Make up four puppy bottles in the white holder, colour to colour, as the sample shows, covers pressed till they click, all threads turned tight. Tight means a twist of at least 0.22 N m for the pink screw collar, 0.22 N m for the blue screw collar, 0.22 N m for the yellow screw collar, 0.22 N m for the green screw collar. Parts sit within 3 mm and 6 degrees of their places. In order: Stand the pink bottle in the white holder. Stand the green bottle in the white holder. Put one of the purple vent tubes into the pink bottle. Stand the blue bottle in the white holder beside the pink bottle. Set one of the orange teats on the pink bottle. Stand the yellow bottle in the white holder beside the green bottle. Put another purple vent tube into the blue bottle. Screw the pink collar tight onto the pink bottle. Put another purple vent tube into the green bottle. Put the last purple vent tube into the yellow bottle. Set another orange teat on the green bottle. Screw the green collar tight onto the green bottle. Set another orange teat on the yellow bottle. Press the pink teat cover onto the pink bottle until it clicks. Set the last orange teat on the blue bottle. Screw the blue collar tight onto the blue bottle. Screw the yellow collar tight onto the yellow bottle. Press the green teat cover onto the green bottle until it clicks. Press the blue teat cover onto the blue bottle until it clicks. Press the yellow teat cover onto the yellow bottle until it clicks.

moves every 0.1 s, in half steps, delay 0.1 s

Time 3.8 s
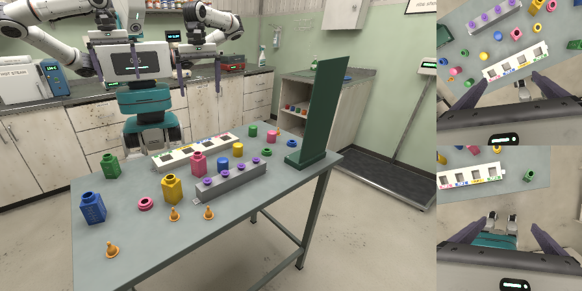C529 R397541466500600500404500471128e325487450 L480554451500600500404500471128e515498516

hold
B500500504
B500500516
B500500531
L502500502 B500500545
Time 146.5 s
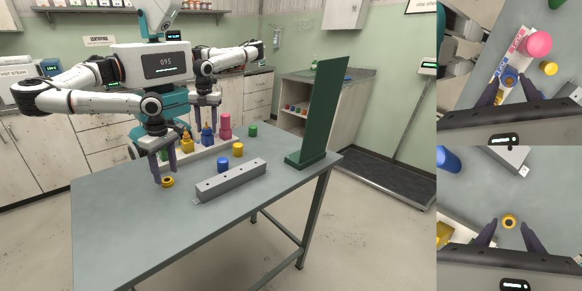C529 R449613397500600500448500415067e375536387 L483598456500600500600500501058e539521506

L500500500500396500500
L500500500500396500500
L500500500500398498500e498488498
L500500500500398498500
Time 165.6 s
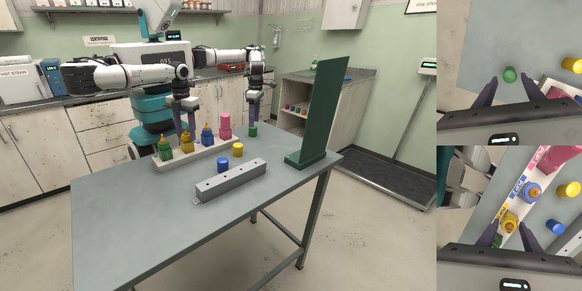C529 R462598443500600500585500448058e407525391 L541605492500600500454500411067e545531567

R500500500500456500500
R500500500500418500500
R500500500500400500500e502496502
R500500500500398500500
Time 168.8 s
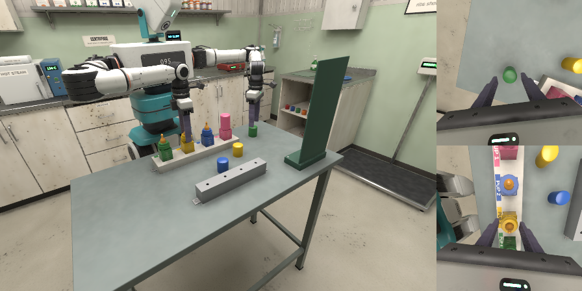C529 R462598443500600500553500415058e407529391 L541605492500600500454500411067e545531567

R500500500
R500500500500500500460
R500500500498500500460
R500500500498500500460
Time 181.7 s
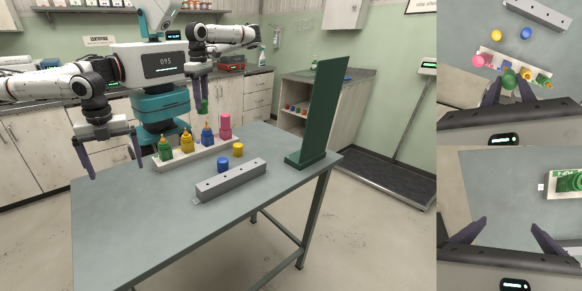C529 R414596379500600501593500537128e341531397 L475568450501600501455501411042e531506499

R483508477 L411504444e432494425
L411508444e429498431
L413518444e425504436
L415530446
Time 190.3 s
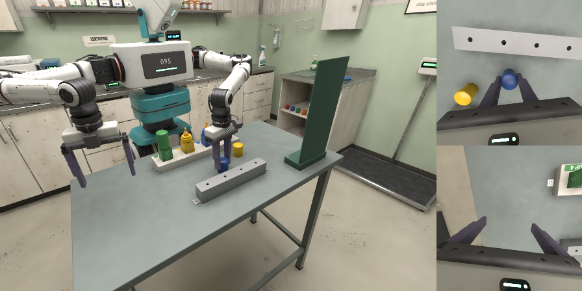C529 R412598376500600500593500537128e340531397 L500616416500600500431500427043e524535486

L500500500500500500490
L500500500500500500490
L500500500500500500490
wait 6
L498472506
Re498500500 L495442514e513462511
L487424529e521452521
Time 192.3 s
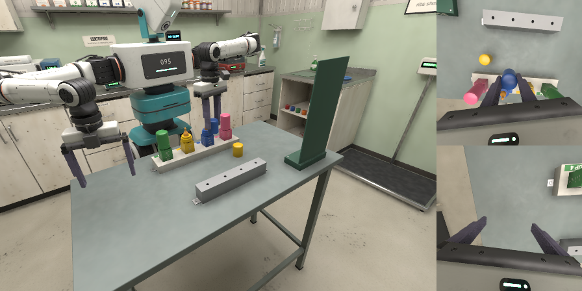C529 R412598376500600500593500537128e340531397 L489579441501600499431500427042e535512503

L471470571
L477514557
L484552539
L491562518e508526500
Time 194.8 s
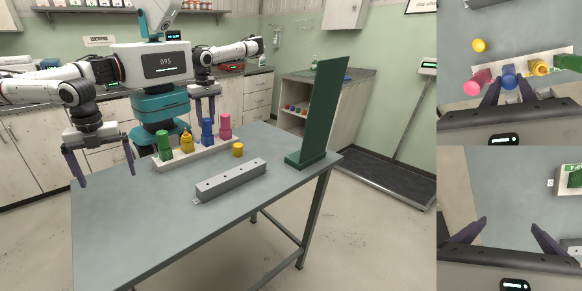C529 R412598376500600500593500537128e340531397 L483590456500600500414500449045e539518507

L500514500
L500516500
L500518500
L500520500
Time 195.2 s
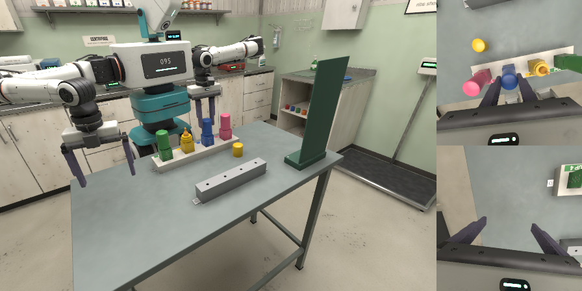C529 R412597376500600500593500537128e340531397 L483590456500600500414500449045e539518507

L500522502
hold
hold
L500512500
L500506500
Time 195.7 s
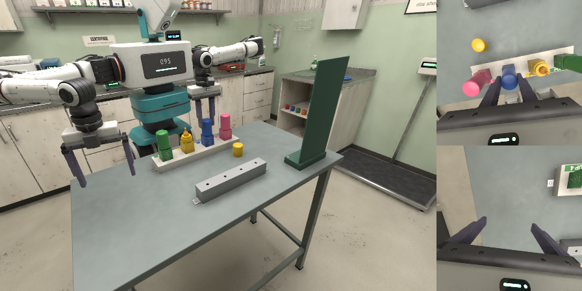C529 R412598376500600500593500537128e340531397 L483590456500600500414500449045e539518507

L500502500
L500498500500500500522
hold
hold
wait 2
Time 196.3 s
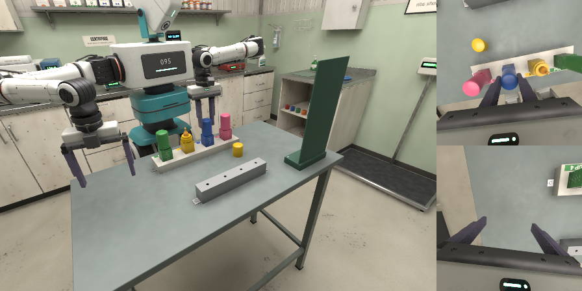C529 R412598376500600500593500537128e340531397 L483590456500600500414500449053e539518507

hold
L500496500
L500472500500498500500
L504444500500494500500
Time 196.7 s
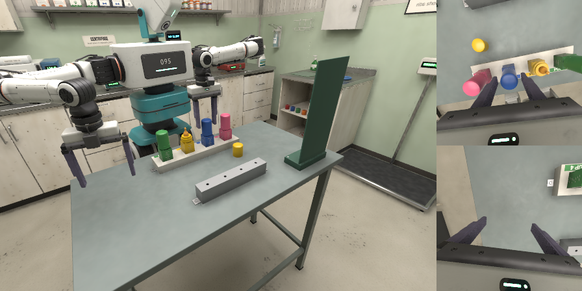C529 R412598376500600500593500537128e340531397 L483589456500600500414500449067e539517507

L514428495500490500500e499460514
L528430491500488500500e499462518
L545462484500486500500e505484520
L563504479502486500500e513510521
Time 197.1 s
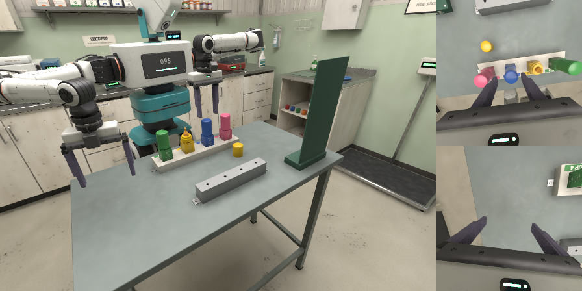C529 R412598376500600500593500537128e340531397 L488575455500600500418500443067e539511511

L571540476502486500500e515524517
L569560477500484500500
L565570477498484500500
L565572479498484500500
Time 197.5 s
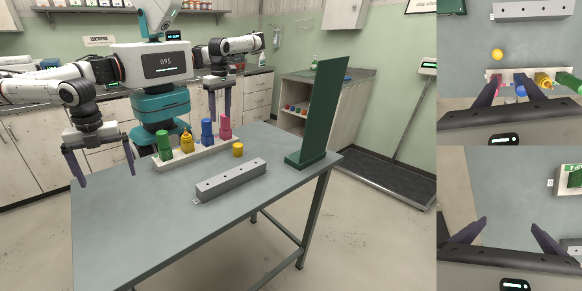C529 R412598376500600500593500537128e340531397 L504586449499600500426500432067e542517514

L563574479500484498500
L557574479500484498500
L539562484498488498500
L524546493498492500500
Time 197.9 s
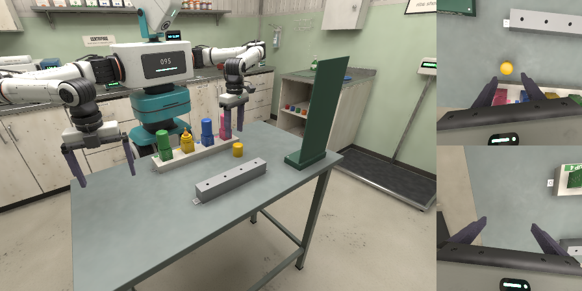C529 R412598376500600500593500537128e340531397 L515600445500600501434500425067e543526515

L510526498
L504512500500498498500
L500504498
hold
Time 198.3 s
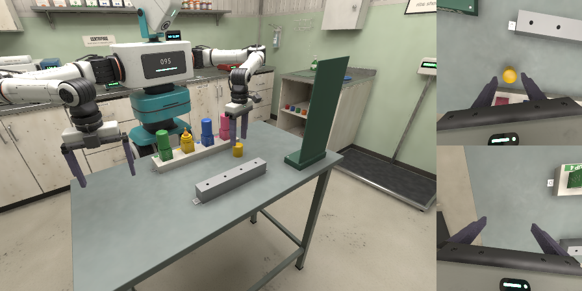C529 R412598376500600500593500537128e340531397 L517605445500600500436500423067e543528514

hold
hold
hold
L498512500
L496524500
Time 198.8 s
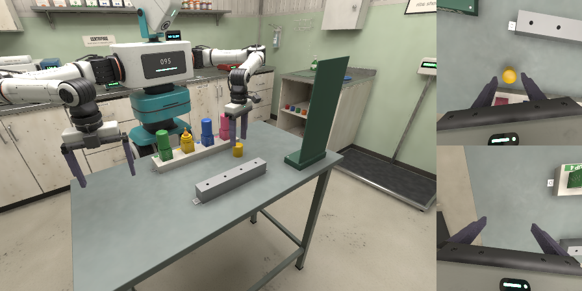C529 R412598376500600500593500537128e340531397 L517606445500600500436500423067e543528514

L498534500
L500538500
L500534500
L500528500
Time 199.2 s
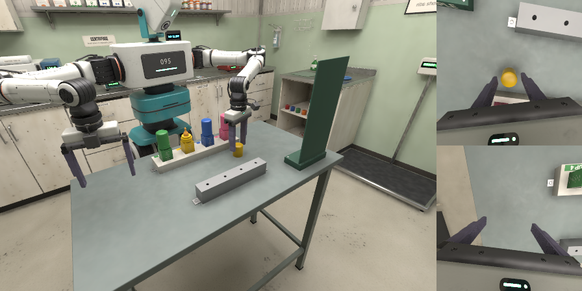C529 R412598376500600500593500537128e340531397 L517614445500600500436500423067e543532513

L500516502
L500506500
hold
L500500500500500500460
L500500500500500500460
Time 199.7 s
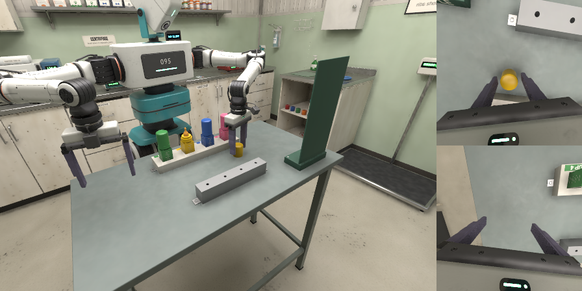C529 R412598376500600500593500537128e340531397 L517616445500600500436500423067e543533513

L500500500500500500460
hold
L500500500500500500460
L498500500500500500490
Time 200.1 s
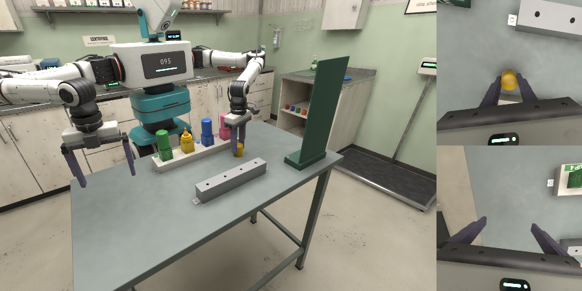C529 R412598376500600500593500537128e340531397 L517616445500600500436500423042e543533513

L498500500500500500490
L500500500500500500490
L500500500500500500490
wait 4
L498466500
L492430500
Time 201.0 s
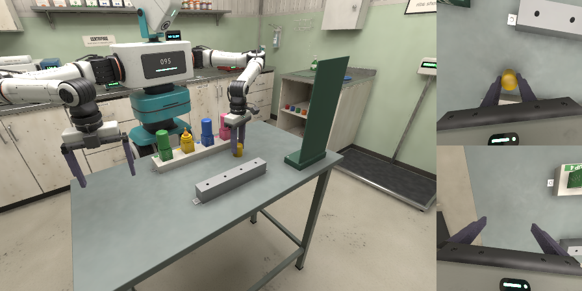C529 R412598376500600500593500537128e340531397 L517615445500600500436500423042e543532514

L476408499e498450498
L460404498e491444488
L446404497
L436410497
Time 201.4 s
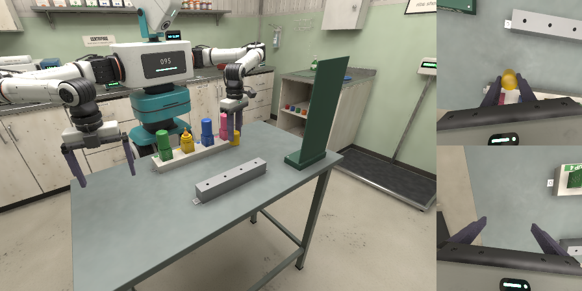C529 R412598376500600500593500537128e340531397 L510595444501600500436500423042e541521512

L430416497
L424420498
L420424496500500502500
L416428496
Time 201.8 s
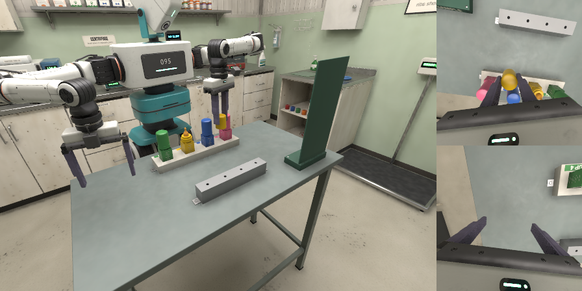C529 R412598376500600500593500537128e340531397 L494577444501600500436500423042e536511505

L410438496
L404452497
L406486497e452474454
L414524496
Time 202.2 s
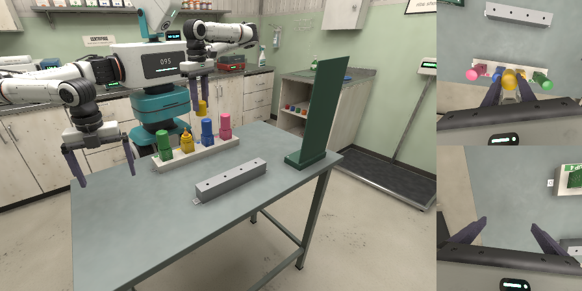C529 R412598376500600500593500537128e340531397 L474565443500600500436500423042e526504495

L438564497
L464590498
L486588499
L496566500
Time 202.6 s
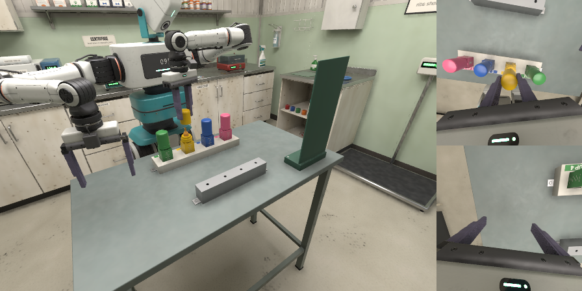C529 R412598376500600500593500537128e340531397 L463580442500600501436500423042e522510488

L500538500
L500516500
hold
hold
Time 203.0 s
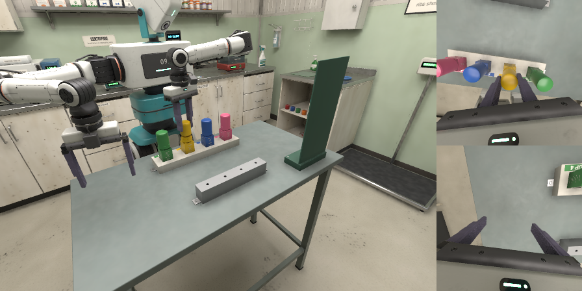C529 R412598376500600500593500537128e340531397 L462587442500600500436500423044e522513487

hold
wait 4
L500502500
L500506498500502500500
L500508498500516500500
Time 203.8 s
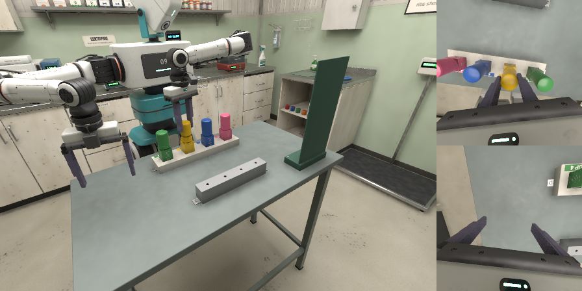C529 R412598376500600500593500537128e340531397 L462587442500600500436500424045e522513487

L500510500500530500500
L500508500500536500500
L500506500500534500500
L500504500500522500500
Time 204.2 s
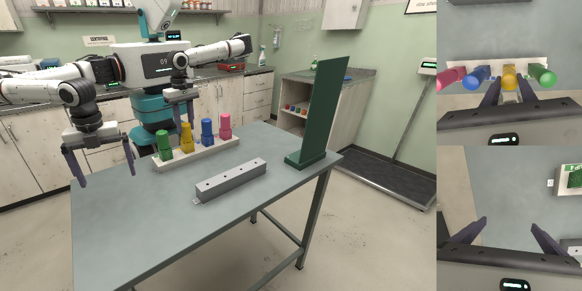C529 R412598376500600500593500537128e340531397 L462589442500600500419500441045e523515487

hold
hold
hold
L500506500
L500514500
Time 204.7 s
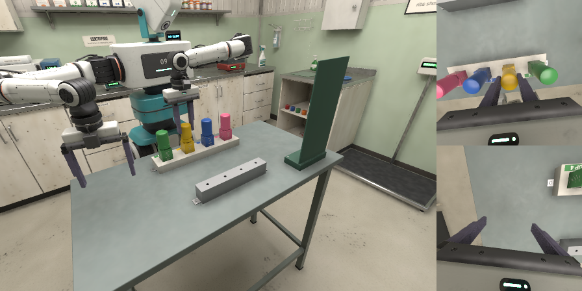C529 R412598376500600500593500537128e340531397 L462590442500600500417500444045e523516487

L500516500
L500518500
L500520500
L500522500
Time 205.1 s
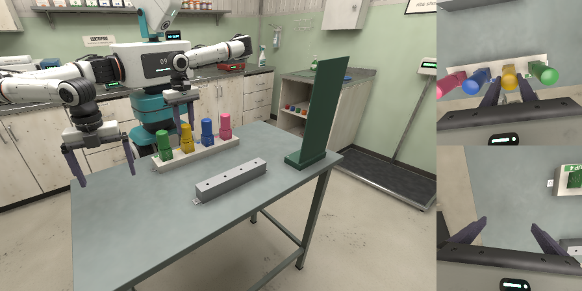C529 R412597376500600500593500537128e340531397 L462590442500600500417500444045e523516487

hold
hold
L500512500
L500504500
L500500500
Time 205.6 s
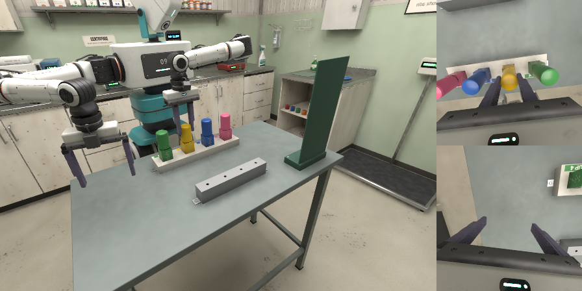C529 R412598376500600500593500537128e340531397 L462590442500600500417500444045e523516487

L500498500500500500522
hold
L500498500
hold
